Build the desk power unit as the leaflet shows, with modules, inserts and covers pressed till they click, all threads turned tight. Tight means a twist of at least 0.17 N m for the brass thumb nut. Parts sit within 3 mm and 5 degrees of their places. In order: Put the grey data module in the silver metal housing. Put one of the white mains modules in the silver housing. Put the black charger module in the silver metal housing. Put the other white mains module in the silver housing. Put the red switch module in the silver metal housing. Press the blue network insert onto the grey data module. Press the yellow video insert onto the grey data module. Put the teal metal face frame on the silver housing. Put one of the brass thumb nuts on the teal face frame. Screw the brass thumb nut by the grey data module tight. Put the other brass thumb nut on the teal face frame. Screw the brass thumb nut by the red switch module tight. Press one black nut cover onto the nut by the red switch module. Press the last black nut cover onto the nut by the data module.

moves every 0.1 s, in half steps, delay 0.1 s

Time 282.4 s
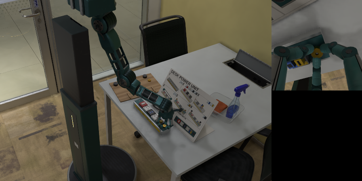C539 R551818563500600500465500406017t500485649i514508649m484509649e491737576

R497506501500528500500
R497506501500530500500
R499506502502522501500
hold
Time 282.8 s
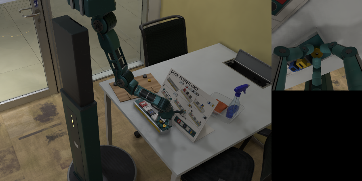C539 R551818563500600500447500415017t500485649i514508649m484509649e487739578

R499506502500504500500
hold
R502500501500500500500
hold
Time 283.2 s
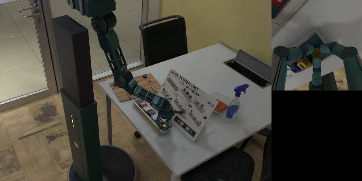C539 R551818563500600500444500417017t500485649i514508649m484509649e486739578

hold
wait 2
R500500500500500500500
hold
hold
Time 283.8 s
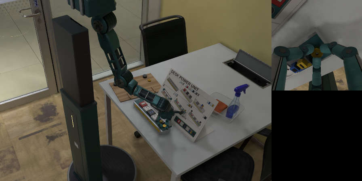C539 R551818563500600500444500417017t500485649i514508649m484509649e487739578

hold
Rt500521487i471483478m529483479
Rt500505498i492495497m508495497
Rt500499500i499500500m501500500
Rt500501500
hold
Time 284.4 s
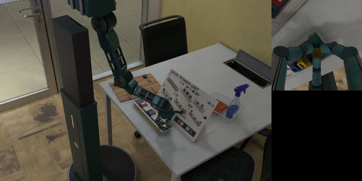C539 R551818563500600500444500417020t500482650i515509651m482510650e487739578

Rt500502499m502499499
hold
R499498502t500498501i500500501m500500501
R499488502500502500500t500504499i493496497m507496497
R499480502t500513494i481489489m519489490
R499484502t500524486i468482475m531482477
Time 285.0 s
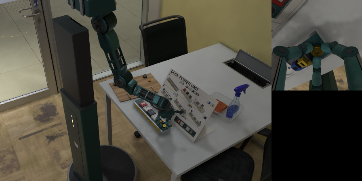C539 R551816563500600500444500417020t500483650i516509651m483510650e486740579

Rt500518489i475485480m525486482
Rt500507496i476486481
Rt500501501i473484478m527485479
Rt500501500i472484477m528484478
Rt500502499i471483476m528484477
Ri471483475m529483476
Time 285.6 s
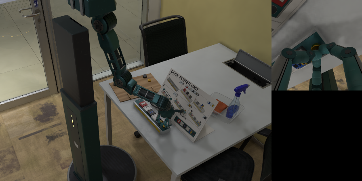C539 R551815563500600499443500418005t500503640i512507649m486508649e485740579

R499500502t500502498i470483474m530483475
Rt500503498i469482473m530482474
Rt500503498i468482472m531482474
Rt500503498i468481471m532482472
Ri467481469m532481471
Rt500502498m533481470
Ri466480468
Rt500501499i465480466m534480468
Rt500501500
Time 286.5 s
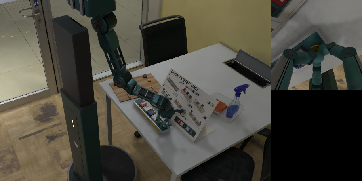C539 R551815563500600499443500418008t500507636i512507649m487508649e485740579

Rt500501500i464479464m535480466
Ri464479463m536479465
R499498502i463479463
R499492502i464479464m535480466
R499486504500490500500t500499501i465480466m534480468
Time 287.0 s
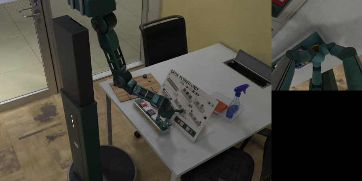C539 R551815563500600499443500418008t500508636i512507649m487508649e485740579

R500488506500458500500t500499506i469482474m529483476
R499498502500426500500t500499509i474485481m525486483
R501500498502412501500t500479519i510505506m490506507
R501500496501410503500i506503504m494503505
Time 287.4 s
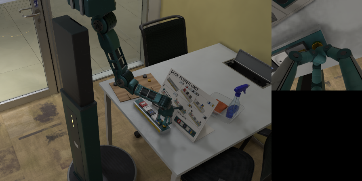C539 R551813564501600499469499405000t500512635i505503648m494503647e489738577

R503500499499410502500t500479515m496502504
R500500500500410500500t500483511i500500501
R499500502500410500500m502499500
R499500502499418502500
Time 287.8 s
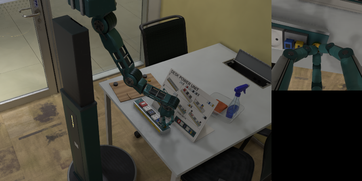C539 R551814563501600500534499406006t500492652i511506652m489507653e501732573

R502508501499450502500i499499500
R502516501500494500500t500499500m501499500
R500514500500548500500
R500514500500592500500t500498501
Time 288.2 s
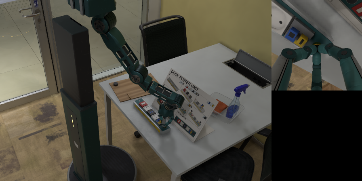C539 R551814563500600500566500425005t500491652i510506652m490506652e508728573

R500514500500612500500i499500501m501499501
R500514500500616500500
R497514501500618500500
R499516502501616498500t500498501m501499501
